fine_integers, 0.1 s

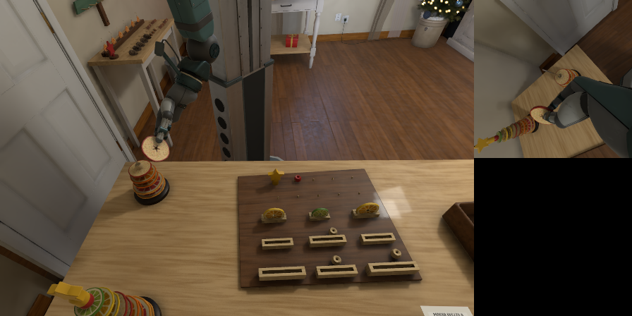R 165 -497 225, 61 -75 -24, -59 -23 -77, 0, tips 15 38 124, 16 53 125, 6 45 63. Base. Camera 597 -621 564, -55 43 -71, 67 74 -7
16486,-49715,22529,-15211,19337,-19268,0,1490,3828,12385,1645,5291,12522,648,4466,6345,0,0,0

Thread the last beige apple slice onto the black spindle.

12784,-50823,23400,-10532,21044,-20675,57,1603,4696,12057,1811,4317,12143,648,4462,6325,-18,0,-1
